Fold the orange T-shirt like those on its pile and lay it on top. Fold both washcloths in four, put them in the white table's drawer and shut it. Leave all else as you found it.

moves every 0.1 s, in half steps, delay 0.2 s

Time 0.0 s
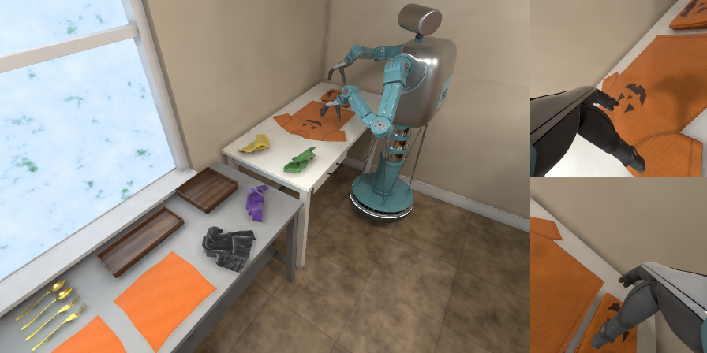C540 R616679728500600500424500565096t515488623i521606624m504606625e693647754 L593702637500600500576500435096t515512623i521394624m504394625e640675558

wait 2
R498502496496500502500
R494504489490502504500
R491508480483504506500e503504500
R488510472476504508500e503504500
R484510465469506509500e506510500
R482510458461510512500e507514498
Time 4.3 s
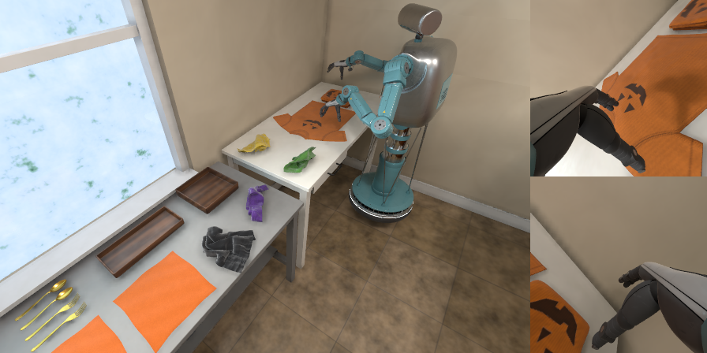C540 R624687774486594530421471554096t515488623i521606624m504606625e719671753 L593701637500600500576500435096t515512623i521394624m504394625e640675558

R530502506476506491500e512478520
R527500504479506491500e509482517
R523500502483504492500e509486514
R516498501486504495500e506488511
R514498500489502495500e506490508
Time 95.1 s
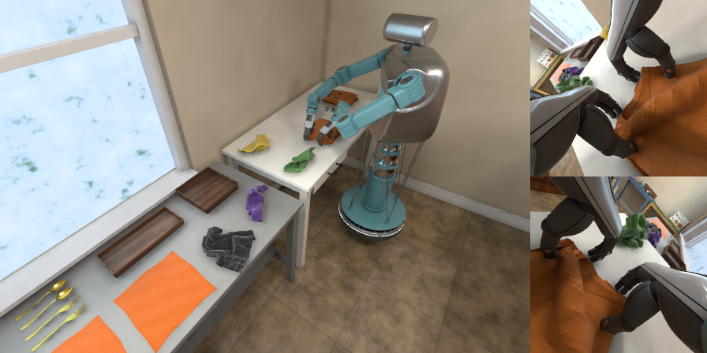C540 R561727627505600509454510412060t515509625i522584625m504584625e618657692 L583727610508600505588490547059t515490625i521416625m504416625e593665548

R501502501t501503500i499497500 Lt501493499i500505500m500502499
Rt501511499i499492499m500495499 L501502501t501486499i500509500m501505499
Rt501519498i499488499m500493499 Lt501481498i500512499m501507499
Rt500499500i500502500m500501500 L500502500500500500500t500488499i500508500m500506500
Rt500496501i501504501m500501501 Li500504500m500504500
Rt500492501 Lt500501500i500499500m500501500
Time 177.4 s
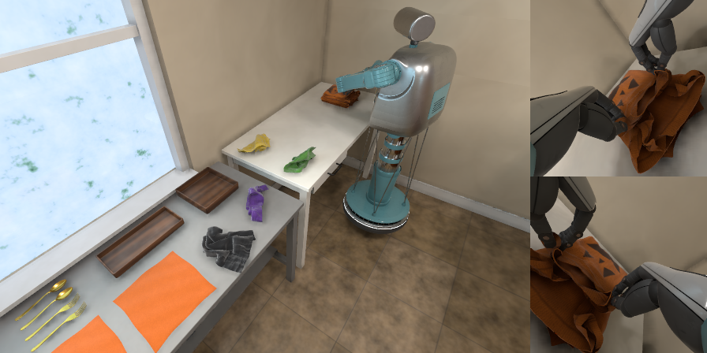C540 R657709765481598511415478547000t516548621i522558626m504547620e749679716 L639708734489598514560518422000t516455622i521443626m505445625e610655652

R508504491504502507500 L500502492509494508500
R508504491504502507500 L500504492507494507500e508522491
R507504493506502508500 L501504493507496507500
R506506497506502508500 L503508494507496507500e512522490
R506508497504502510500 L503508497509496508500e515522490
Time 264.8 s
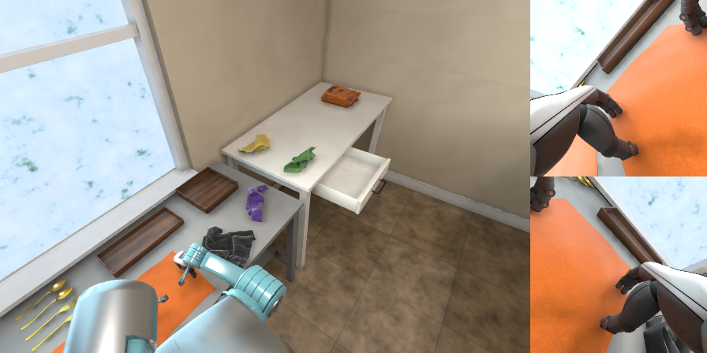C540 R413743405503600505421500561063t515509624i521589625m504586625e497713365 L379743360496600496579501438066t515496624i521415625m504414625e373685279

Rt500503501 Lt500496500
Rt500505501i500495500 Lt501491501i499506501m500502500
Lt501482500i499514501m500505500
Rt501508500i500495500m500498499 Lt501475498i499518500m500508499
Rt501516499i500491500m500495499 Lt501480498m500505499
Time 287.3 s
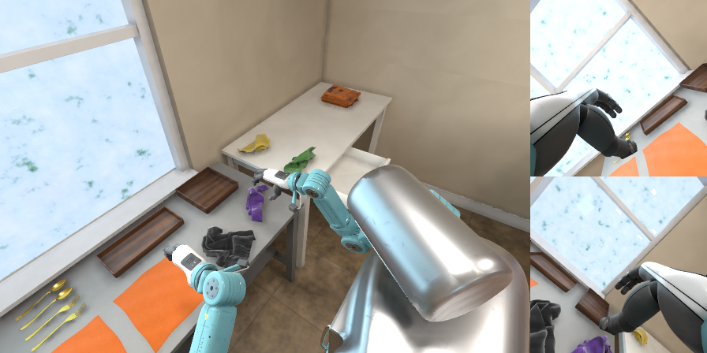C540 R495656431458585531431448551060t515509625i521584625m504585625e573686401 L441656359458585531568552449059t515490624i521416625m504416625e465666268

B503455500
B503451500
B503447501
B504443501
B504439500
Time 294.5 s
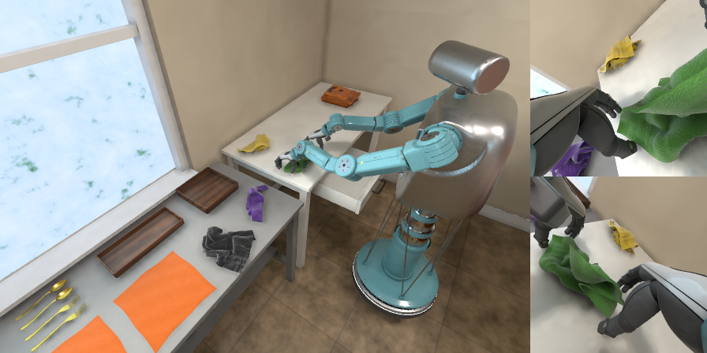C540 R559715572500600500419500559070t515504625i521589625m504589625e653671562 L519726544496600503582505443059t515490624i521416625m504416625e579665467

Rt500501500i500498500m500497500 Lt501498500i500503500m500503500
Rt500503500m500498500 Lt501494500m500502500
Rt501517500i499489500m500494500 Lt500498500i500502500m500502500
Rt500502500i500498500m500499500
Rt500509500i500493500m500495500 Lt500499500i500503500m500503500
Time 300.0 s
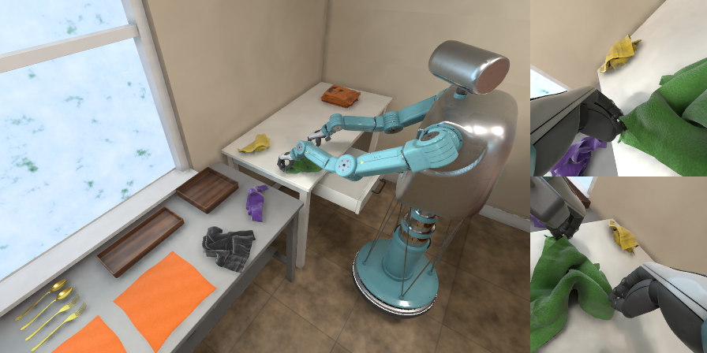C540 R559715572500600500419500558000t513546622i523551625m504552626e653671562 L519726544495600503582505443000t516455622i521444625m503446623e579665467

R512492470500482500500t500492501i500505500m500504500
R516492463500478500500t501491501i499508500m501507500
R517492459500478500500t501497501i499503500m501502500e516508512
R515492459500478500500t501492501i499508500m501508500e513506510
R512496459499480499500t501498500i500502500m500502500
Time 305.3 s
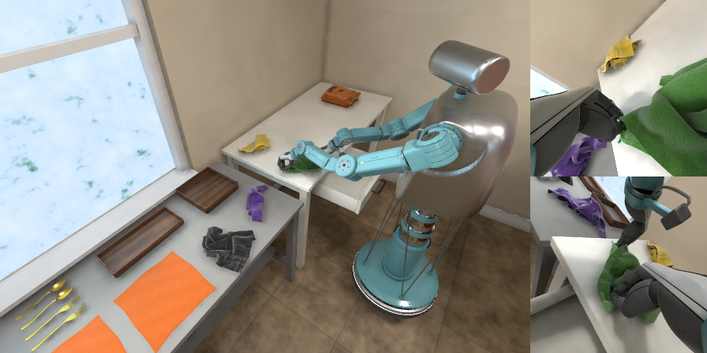C540 R565727549500600500403500526000t515551619i522554625m505550622e660679558 L519726544495600503582505443000t516455622i521444625m503446623e579665467

R502472516500502503500 L507472498501498501500
R502460521 L508464497501496501500
R502452527502504504500 L513458495503496503500
R504448528502504504500t500492505i499497501m499501503 L513454495503496503500e488502475
R504450528502504504500 L511456497503496503500
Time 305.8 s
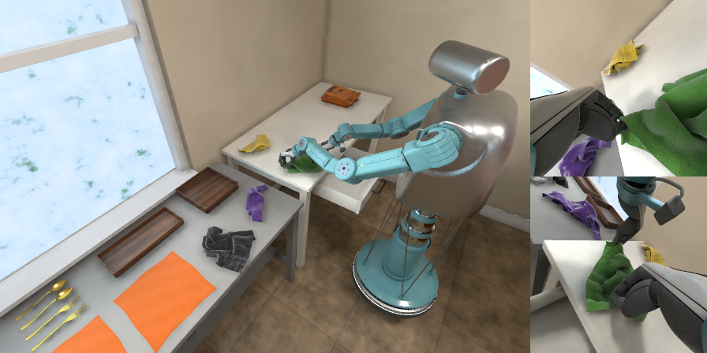C540 R565721552498600500404498527000t515551619i522554625m505550622e661678561 L521719544494600504583507445000t516455622i521444625m503446623e578667464

R502456524t500494503i499496499m499503502 L510460498
R502468518501502501500t501513495i498484493m500496498 L510470498501498501500
R502478513t501510496i499489495m500497498 L506478497
R500490506500502500500t501501500i500495498m500499500
Rt501499500i501497499
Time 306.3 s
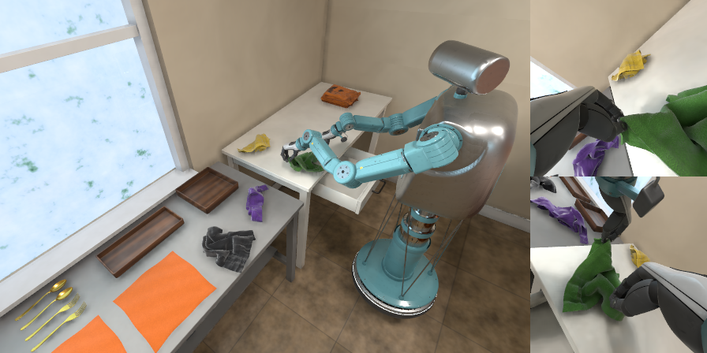C540 R566709559495600502405495530000t514546623i520553626m504551624e662676566 L524709543492599506584510447000t516455622i521444625m503446623e576667459

hold
L500500500
R501502496502502504500t500499500i499499499m500501500
R504506490503502508500t500497500i500500499m500502500
R507510481506506514500t500489501i500507500m500509500
R509514476509508520500t500492501i500505500m500504500
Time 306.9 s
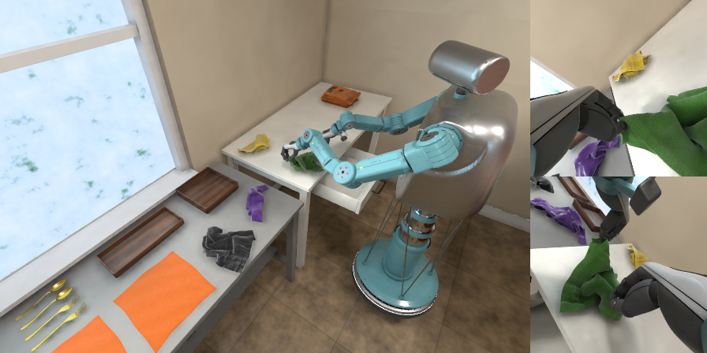C540 R566709559494600502405494531000t515544623i522553626m504551625e662676566 L524708543492599506584510447000t516455622i521444625m503446623e576667459

R511520469512510528500t500491501i500507501m500507501
R510524463514512532500t500497500i500503500m500503500
R513526460514512532500t500493500i500507500m500508500
R512528459514512532500t501499500i499501499m500502500
R510530463513512529500t501495501i499505500m500506501
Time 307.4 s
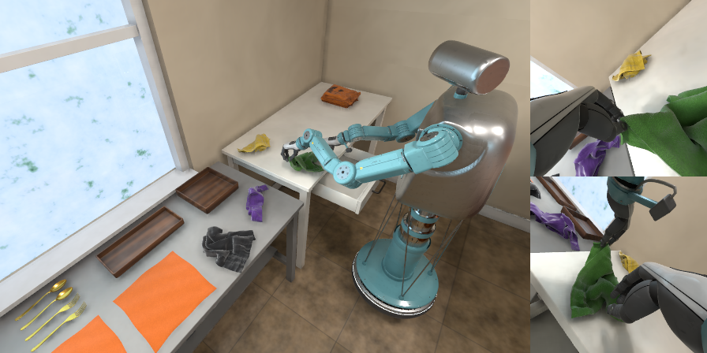C540 R568713552474596512411472537012t515533624i522560626m504559625e671685560 L524709543492600506584510447000t516455622i521444625m503446623e576667459

R509532467513512527500t500498500i500502500m500502500
R506530476510508521500t500493500i500507500m500507500
R505530483506504514500t500489500i500511500m500511500
R503530491503502508500t500484500i500515500m500516500e504504490
R501534499i500512500e500500497
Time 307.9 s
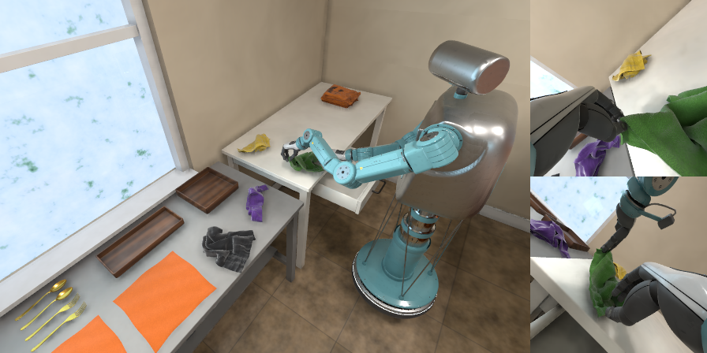C540 R569720543453585526425447540024t515527624i521566625m504566625e680693547 L524709542492600506584510447000t516455622i521444625m503446623e576667459

R500536503e497500497
R500538500
R500532500
R500522500
R501512501
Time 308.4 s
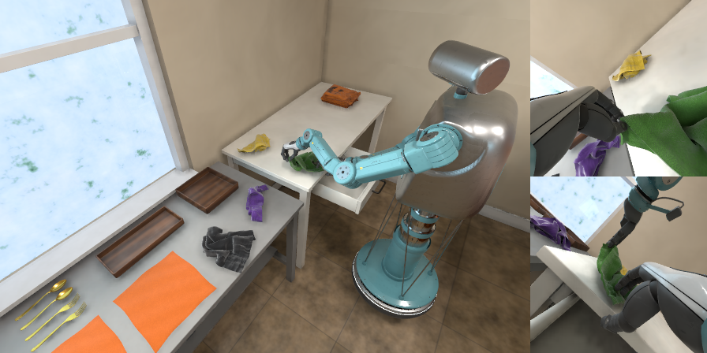C540 R570729542450582527428443540055t515512624i521582625m504582625e680693544 L524709543492600506584510447000t516455622i521444625m503446623e576667459

hold
hold
R499502501t500502500i500498500m500498500
Rt500505500m500499500
R500500500t500502500i500499500
R501500499t500502500i500498500m500499500
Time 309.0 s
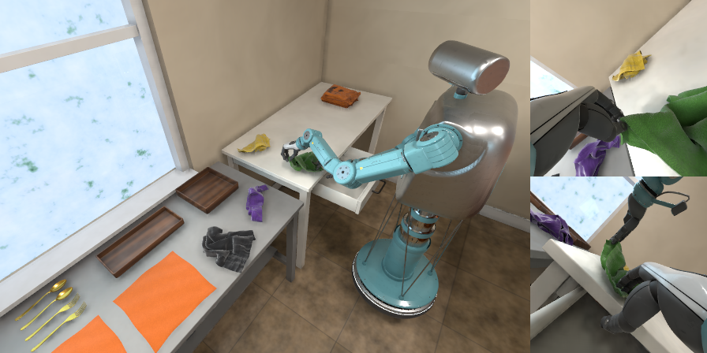C540 R570733543450582527428443540055t515512624i521582625m504582625e680693544 L524709543492599506584510447000t516455622i521444625m503446623e576667459

R504500498t501514498i500490499m500494499
R504498498t500503500i500496500m500496500
R504498498t500503500i500495500m500495500
R506498497t499499501i500496501m500496501
R506496497t500502500i500495500m500495500
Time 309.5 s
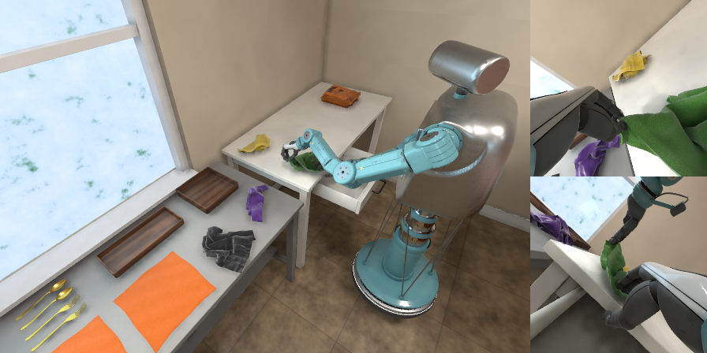C540 R570732542450582527428443540041t516522624i521577625m504579625e680694544 L524709543492599506584510447000t516455622i521444625m503446623e576667459

R506496497t500503500i500494500m500495500
R506498497t500504500i500493500m500494500
R506498497i500494500m500494500
R506496497t500503500i500494499m500494499
R506496497t500503500i500495499m500494499
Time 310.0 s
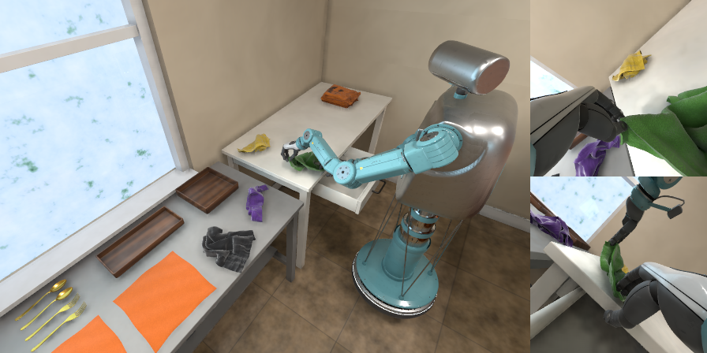C540 R572731542450582527428443540034t515523624i521571626m504573626e682694544 L524709543492599506584510447000t516455622i521444625m503446623e576667459

R504496498t500504500i500494500m500494500
R503496497t500504500m500495500
R503498497t500504500i500495500m500495500
R503498497t500504500i500496500m500495500
R503498500t500504500i500495500m500495500
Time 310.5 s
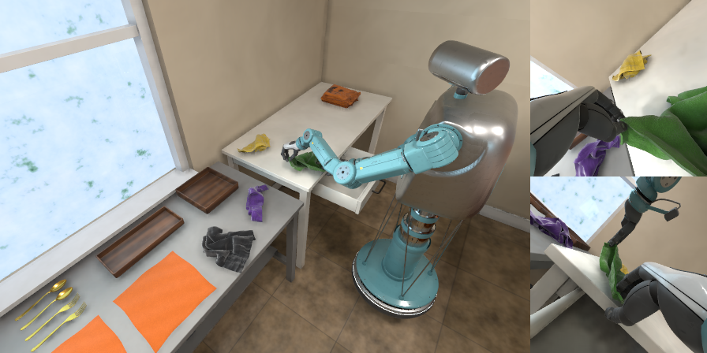C540 R573730541450582527428443540022t515528624i521564626m504565626e683694544 L524709543492599506584510447000t516455622i521444625m503446623e576667459

R503498500t500504500m500495499
R501498499t500504500i500495499m500495499
R501498499t499504500
R501498499t500507498i499492498m500497499
Rt502520492i499484494m500493497
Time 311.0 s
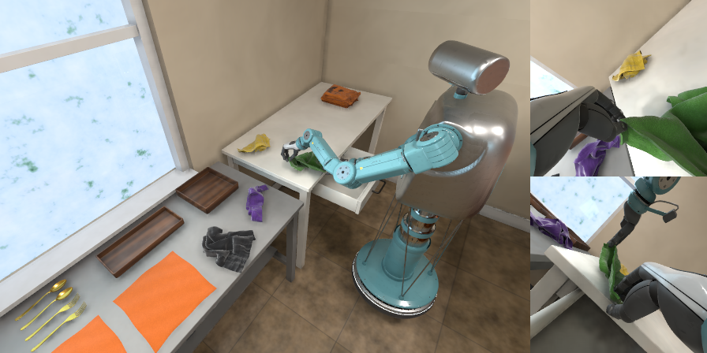C540 R573729541450582527428443540011t516534624i522560626m504559625e683694544 L524709543492599506584510447000t516455622i521444625m503446623e576667459

Rt503528487i498479491m501490495
Rt504531483i498477488m501489494
Rt504531483i496476488m501490495
R501500499t504531482i496476487m500489495
Ri497475487
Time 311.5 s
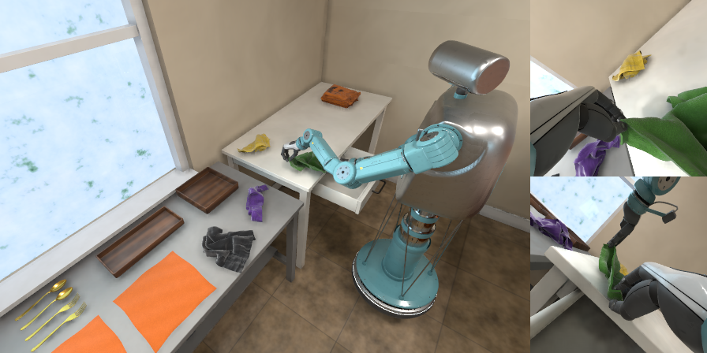C540 R574729540450583527428444540000t516542622i522554625m505554624e684695544 L524709543492599506584510447000t516455622i521444625m503446623e576667459

R500500500t504532482i497474487m500488495
hold
Ri497474486
Rt505534481i497473486m501488494
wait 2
Rt505534480i496472485
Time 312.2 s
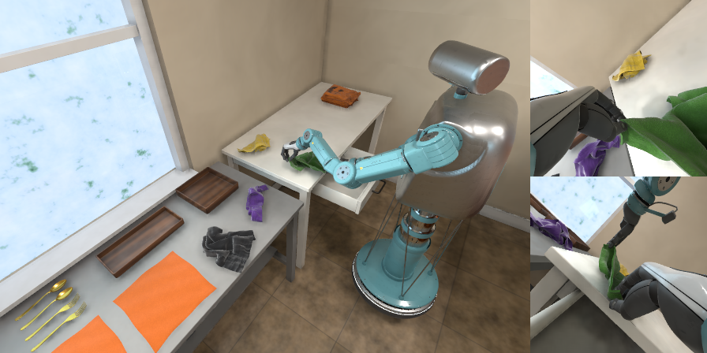C540 R574729540450582527428443540000t515542622i522553625m503551624e684695544 L524709543492599506584510447000t516455622i521444625m503446623e576667459

hold
Rt505535480
Rm503491495
R501500501i496472485m503490495 L500498500
R502492504 L504494498501500501500
R502482510499500499500 L507490498502500504500
R503468517500500497500 L514484497503502506500
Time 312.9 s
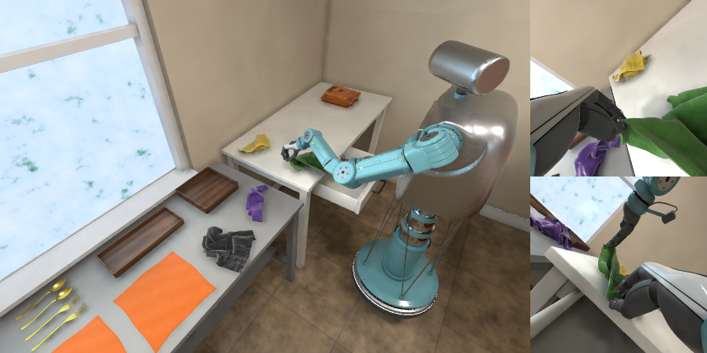C540 R574728540451583527428444540000t516542623i522553626m503550624e684695544 L524708543492599506584510447000t516455622i521444625m503446623e576667459

R505458521500500497500i496471484 L520478497503502506500
R506452522498500496500e502494530 L521474495503502506500
R506448525 L521472495504502507500
R505446527497500497500 L523470497504502507500
R505446527498502496500 L521468495503502506500
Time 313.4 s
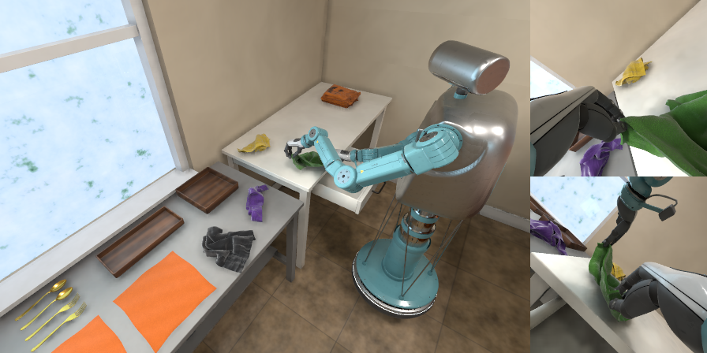C540 R575718545453584526426446541000t516542623i522553626m503549624e685694548 L528703542486599509583516446000t516455622i521444625m503446623e576669455

R505448527498502496500 L520466497502502504500
R505446530497502494500 L520464500503502503500
R505442532497502494500e488484533 L520458500504502504500
R505434535497502494500e482482536 L521454498503502506500
R504432537497502494500e481482532 L524450498502500504500
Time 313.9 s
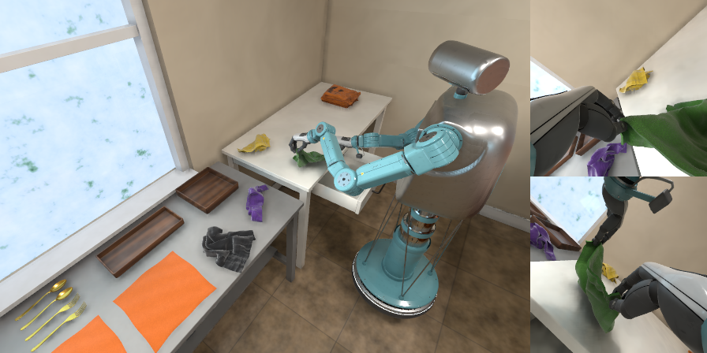C540 R577704553457587525425450543000t516542623i522553626m503549624e684692555 L534693541482598513581522445000t516455622i521444625m503446623e575670452

R504430540497504494500e477480530 L524446498502500504500
R505426541497504494500 L524442501504502504500
R505426541496504493500 L524442501504502504500
R505426541496506493500 L524442501502502504500
R505426541497506494500 L523442499502502504500
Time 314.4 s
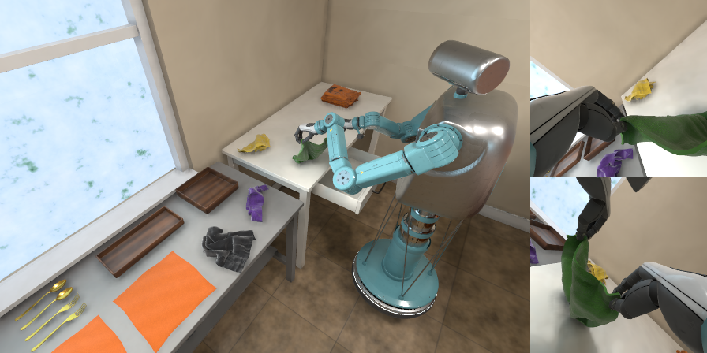C540 R578685563461589523423455546000t516542623i522552626m503549624e678686564 L540679541478596516579527445000t516455622i521444625m503446623e574668452

R505428541497506494500 L523442499e488478513
R505432538497506494500 L523444499503500503500
R504436537497504494500 L521446501503500503500
R504440534497504494500 L520450502502502504500
R504446531497504494500e474460528 L518456501
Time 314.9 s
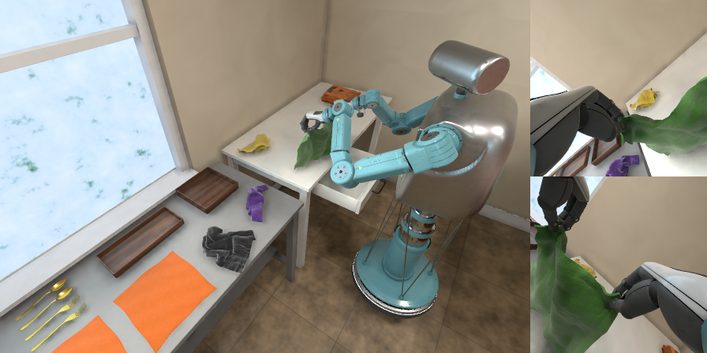C540 R580666574468592522424461551000t516542623i522552626m503549624e669678570 L546664541475595518578531445000t516455622i521444625m503446623e572664455

R502452527497504497500e482456536 L514462500501500501500
R502460524497504497500e488458536 L511468500501500501500
R502470518e489470523 L510474501
R500480511500502497500e493482510 L507482501501500501500
R500488506 L503490500
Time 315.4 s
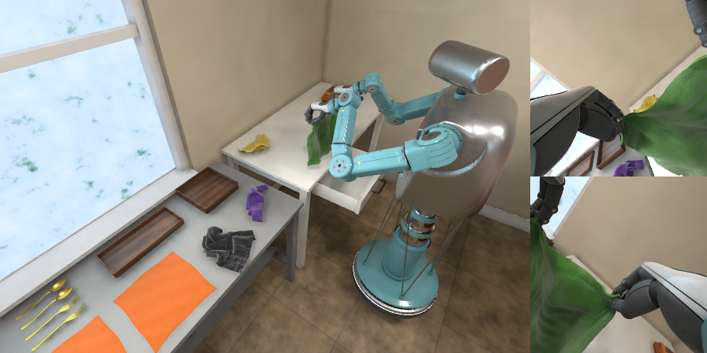C540 R581653581472594520424465555000t516542623i522552626m503549624e663668578 L550653541473594519576534445000t516455622i521444625m503446623e570659460

hold
hold
L500500500
R500500500
hold
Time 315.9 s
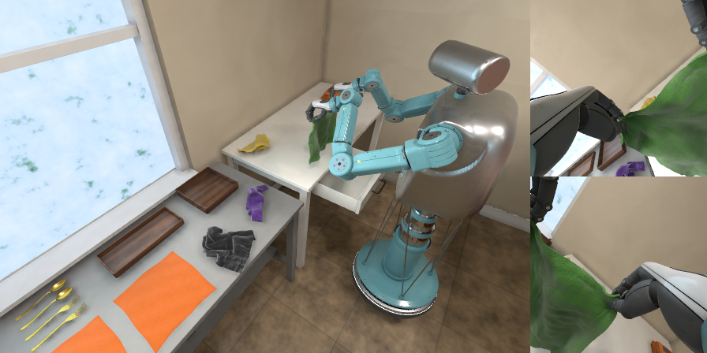C540 R581651582473594520424466555000t516542623i522552626m503549624e661665579 L551651541472594520576534445000t516455622i521444625m503446623e570658460

hold
hold
hold
hold
hold
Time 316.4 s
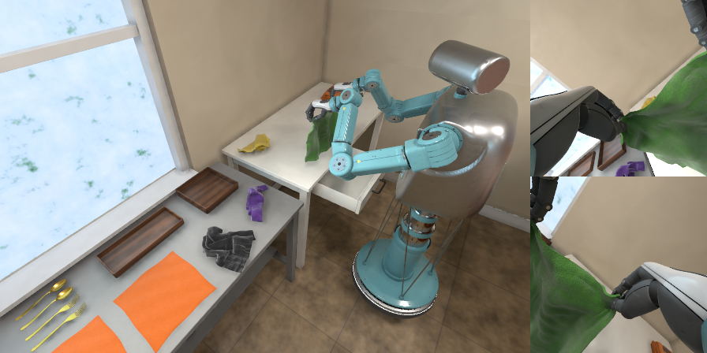C540 R581651582473594520424466555000t516542623i522552626m503549624e662665579 L551651541472594520576534445000t516455622i521444625m503446623e570658461

hold
hold
hold
hold
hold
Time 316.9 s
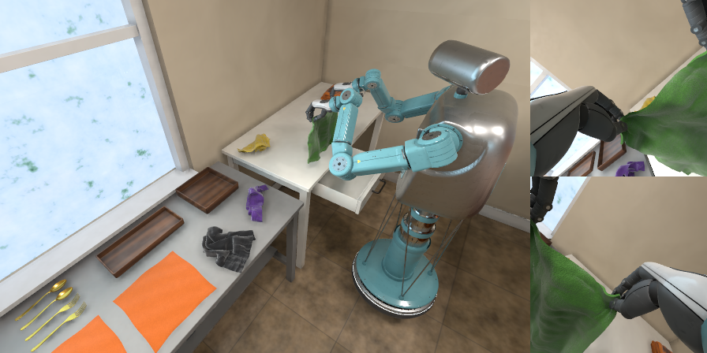C540 R581651582473594520424466555000t516542623i522552626m503549624e662665579 L551651541472594520576534445000t516455622i521444625m503446623e570658461

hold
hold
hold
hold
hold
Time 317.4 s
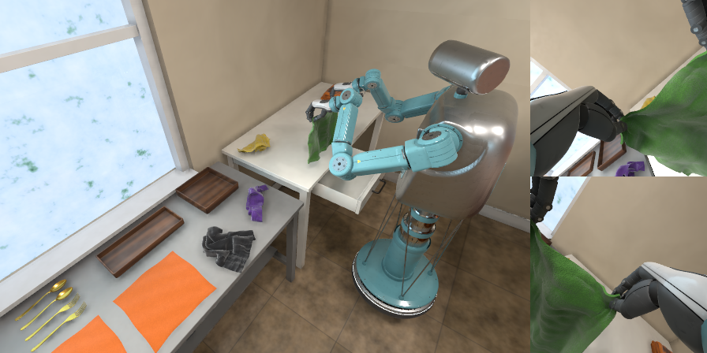C540 R581651582473594520424466555000t516542623i522552626m503549624e662665579 L551651541472594520576534445000t516455622i521444625m503446623e570658461

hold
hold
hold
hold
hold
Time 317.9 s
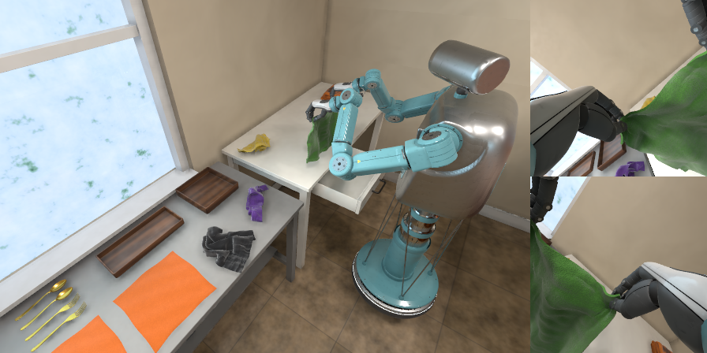C540 R581651582473594520424466555000t516542623i522552626m503549624e662665579 L551651541472594520576534445000t516455622i521444625m503446623e570658461

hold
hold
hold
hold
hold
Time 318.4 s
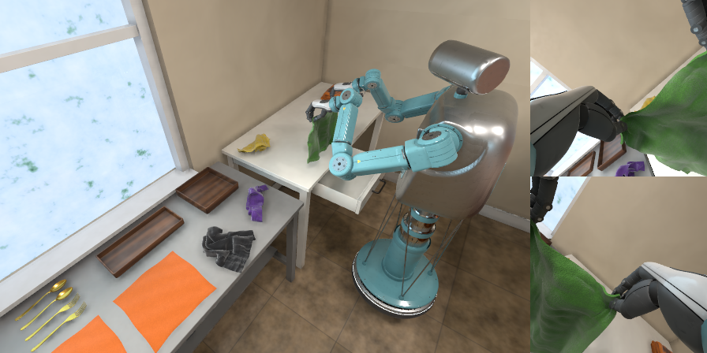C540 R581651582473594520424466555000t516542623i522552626m503549624e662665579 L551651541472594520576534445000t516455622i521444625m503446623e570658461

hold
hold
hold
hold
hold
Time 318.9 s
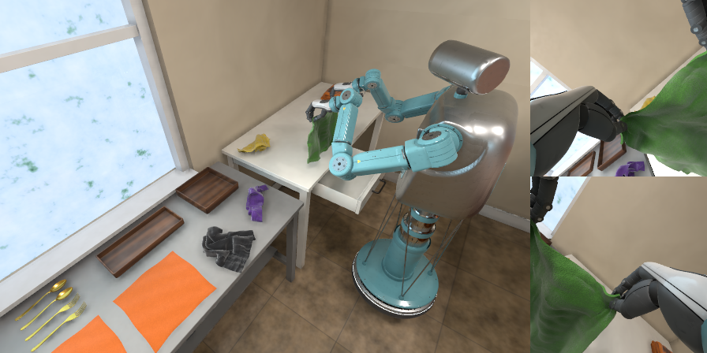C540 R581651582473594520424466555000t516542623i522552626m503549624e662665579 L551651541472594520576534445000t516455622i521444625m503446623e570658461

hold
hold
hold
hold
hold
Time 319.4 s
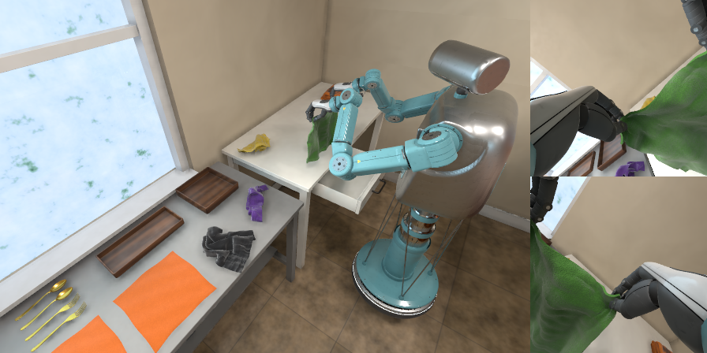C540 R581651582473594520424466555000t516542623i522552626m503549624e662665579 L551651541472594520576534445000t516455622i521444625m503446623e570658461

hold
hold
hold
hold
R501500501 L499500499
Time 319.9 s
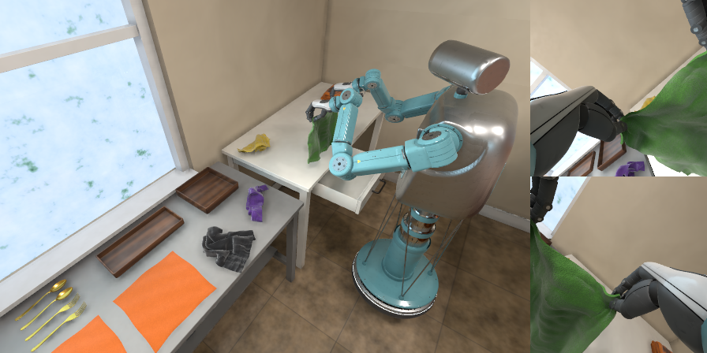C540 R581651582473594520424466555000t516542623i522552626m503549624e662665579 L551651541472594520576534445000t516455622i521444625m503446623e570658461

R503500506 L497500497
R504500507 L496500496
R504500510 L496500493
R506500511 L494500492
R506500511 L494500492
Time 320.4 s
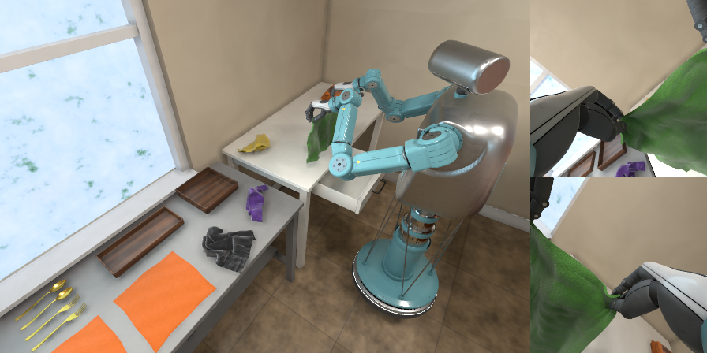C540 R582651583472594520424466555000t516542623i522552626m503549624e662665579 L550651540472594520576534445000t516455622i521444625m503446623e570658460

R506500508 L494500494
R503500506 L496498496
R502500504
hold
hold
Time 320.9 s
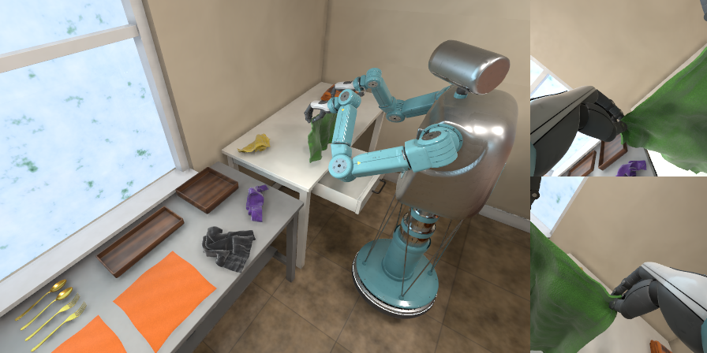C540 R583651585472594520424466555000t516542623i522552626m503549624e664665580 L549651539472594520576534445000t516455622i521444625m503446623e570658458

hold
hold
hold
hold
B499496503
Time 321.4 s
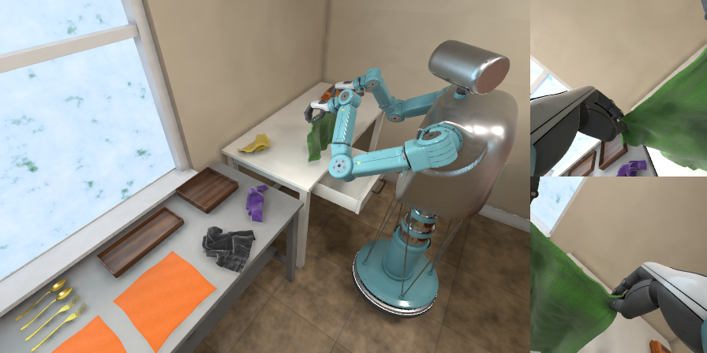C540 R583651586472594520424466555000t516542623i522552626m503549624e664665581 L549651539472594520576534445000t516455622i521444625m503446623e570658458

B496489509
B493480515
B491472521
B489465527
B487458533
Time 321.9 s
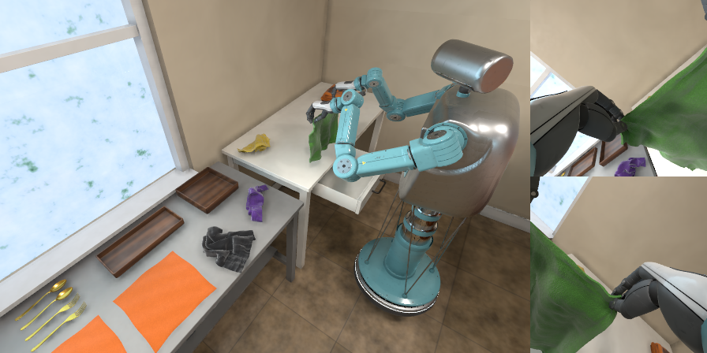C540 R584651586472594520422466553000t516542623i522552626m503549624e665665583 L552651538472594519578534448000t516455622i521444625m503446623e574658458

B486452537
B484447541
B483443544
B482439547
B482436549
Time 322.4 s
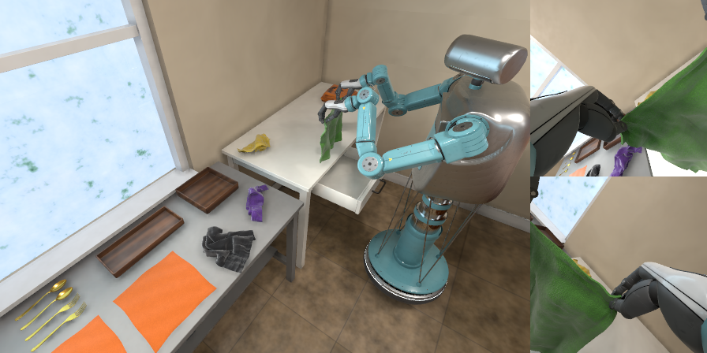C540 R591651589469594515416466541000t516542623i522552626m503549624e671665596 L565651537469594515585534459000t516455622i521444625m503446623e597658461

B481435550
B481435550
B481435550
B482437549
B483440546
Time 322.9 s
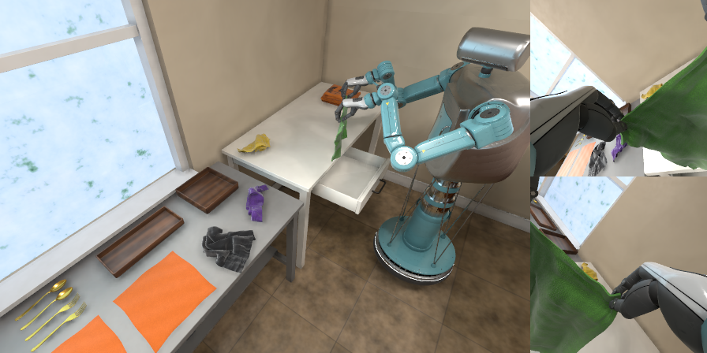C540 R599651595467594509409466524000t516542623i522552626m503549624e676665617 L584651539467594509591534476000t516455622i521444625m503446623e629658470

B483443543
B484448540
B486453537
B488459532
B489466526
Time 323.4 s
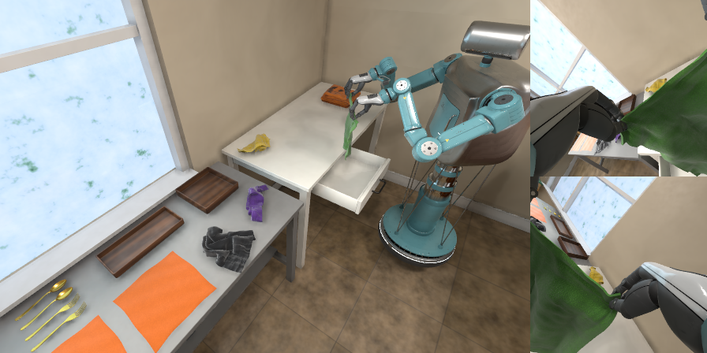C540 R606651601466594503406466508000t516542623i522552626m503549624e677665636 L600651543466594503594534492000t516454622i521444625m503446623e657658483

B491474521
B494481515
B497489509
B499495504
B499493506
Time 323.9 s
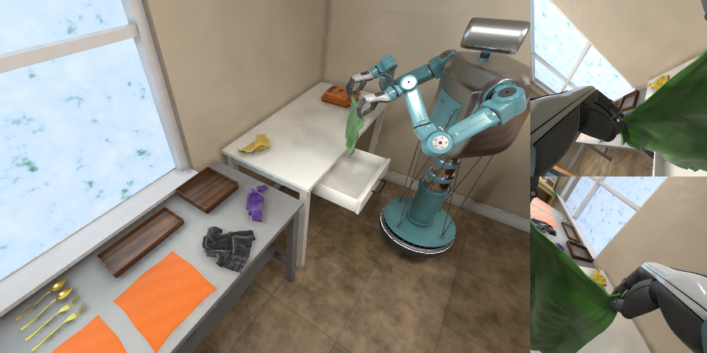C540 R608651604466594500406466500000t516543623i522552626m503549624e676665647 L608651546466594500594534500000t516454622i521444625m503447623e671658493

B499485514
B498473524
B498463533
B498454541
B498447548
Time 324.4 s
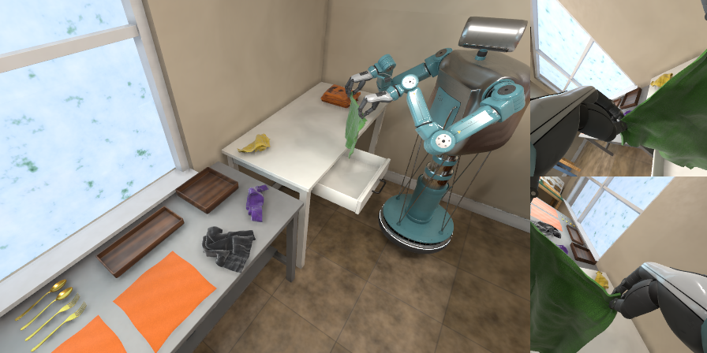C540 R607651605466594499406466495000t516543623i522552626m503549624e673665651 L610651547466594498594534505000t516454622i521444625m503447623e675658496

B498442553
B498438557
B499435559
B499434560
B499435560
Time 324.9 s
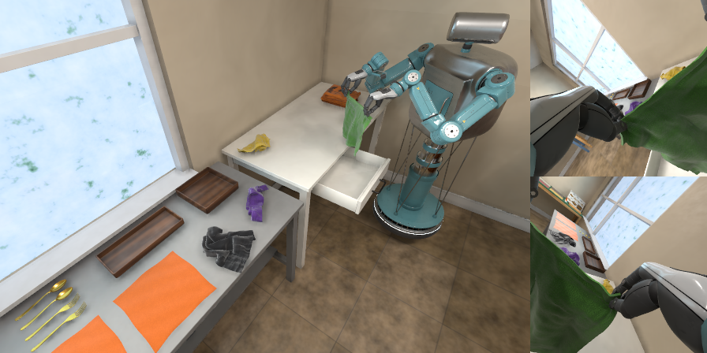C540 R602651607467594492409466476000t516543623i522552626m503549624e659665665 L617651551467594491591534524000t516454622i521444625m503447623e690658514

B498438558
L500500497500500500500 B498441554
B498446549
B499453543
B499462536
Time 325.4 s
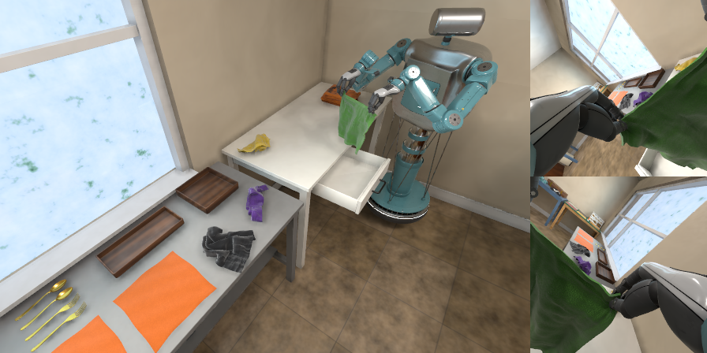C540 R597651609469594485417466457000t516543623i522553626m503549623e639665677 L623651557470594484583534543000t516454622i521444625m503447623e704658537

L501502496 B498471527
B498480518
B499490509
hold
R500500497500500500500
